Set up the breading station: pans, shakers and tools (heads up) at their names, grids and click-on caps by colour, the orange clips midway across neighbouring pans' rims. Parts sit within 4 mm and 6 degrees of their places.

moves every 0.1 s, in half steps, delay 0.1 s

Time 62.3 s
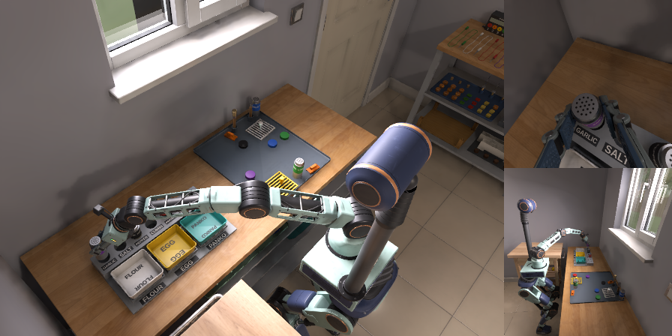C549 R380806425438578503505500600041e510736424

hold
R500510500
R502520499503502500500
R502526499
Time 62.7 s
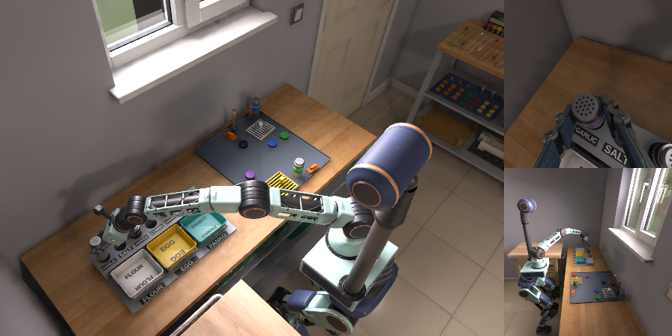C549 R380808425438578503505500600041e510736424

R502524499
R498530501
R500540500
R500542500
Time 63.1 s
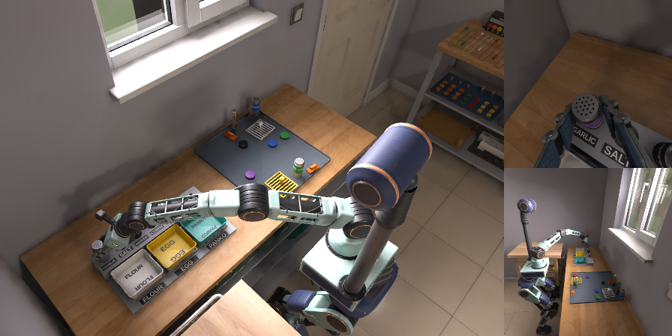C549 R380814425438578504505499600041e509738423

R500530500
R500516500
R500506500500500500511
hold
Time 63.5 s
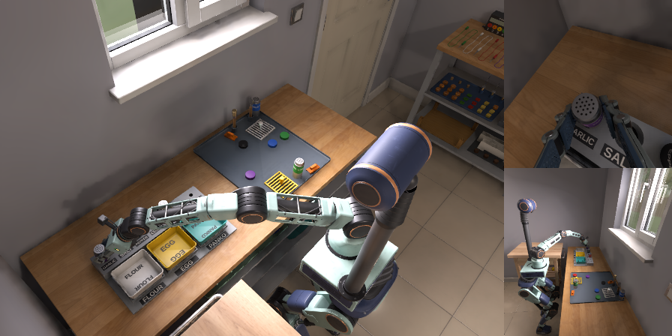C549 R380820425438578504505499600041e508741423

hold
hold
hold
hold
R504484499
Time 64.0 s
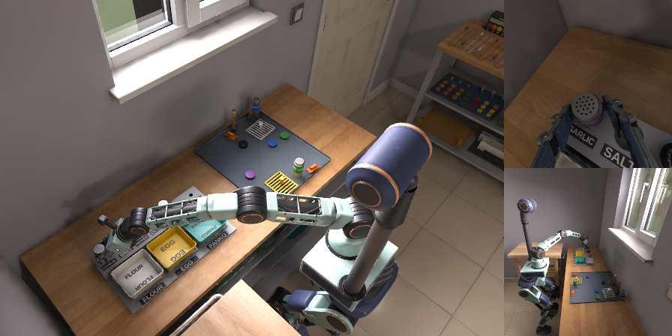C549 R380820425438578504505499600053e508741423

R510468500
R514448499
R520438502
R531432513
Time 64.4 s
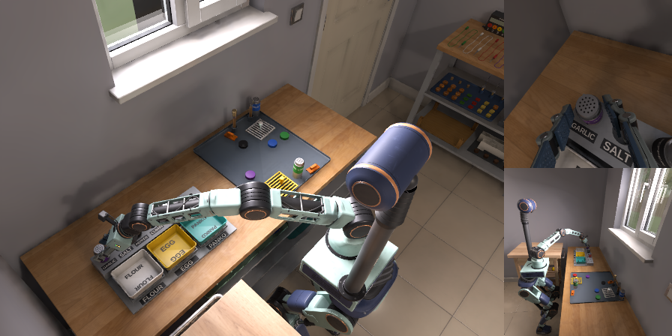C549 R382812425437578504505499600053e511736422

R548438528
R568452542500498497500
R586468551501498494500
R593480556499498493500
